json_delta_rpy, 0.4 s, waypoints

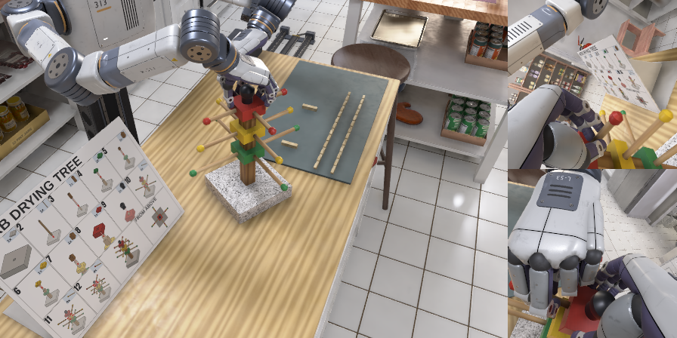R 666 -40 299, -12 6 -99, 37 93 1, 55, tips 15 10 124, 20 79 126, 3 82 125, -13 84 121, -27 76 109. L 615 -25 288, 32 -34 -88, 28 92 -26, 4, tips 17 -37 124, 25 -57 126, 6 -56 125, -10 -42 56, -22 -42 51. Base. Camera 1229 -622 882, -48 52 -70, 73 68 1

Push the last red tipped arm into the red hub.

{"right": {"position": {"x": -1.6, "y": 1.7, "z": -0.2}, "rotation": {"roll": 0.0, "pitch": 0.1, "yaw": 2.2}, "grip": 0.42, "thumb": {"thumb_x": 2.6, "thumb_y": 17.7, "thumb_z": -2.0}, "index": {"index_x": 0.0, "index_y": -10.8, "index_z": -1.0}, "middle": {"middle_x": 1.2, "middle_y": -6.9, "middle_z": -1.0}, "ring": {"ring_x": 0.0, "ring_y": -1.9, "ring_z": 0.0}, "little": {"little_x": 0.1, "little_y": -0.2, "little_z": 0.0}}, "left": {"position": {"x": -0.2, "y": 1.9, "z": 1.3}, "rotation": {"roll": -0.4, "pitch": -0.4, "yaw": -0.1}, "grip": 0.21, "thumb": {"thumb_x": -1.1, "thumb_y": 7.9, "thumb_z": 0.0}, "index": {"index_x": 0.0, "index_y": -6.3, "index_z": 0.1}, "middle": {"middle_x": -0.2, "middle_y": -8.3, "middle_z": 0.1}, "ring": {"ring_x": 0.0, "ring_y": 0.5, "ring_z": 3.5}, "little": {"little_x": 0.0, "little_y": 1.0, "little_z": 3.0}}}
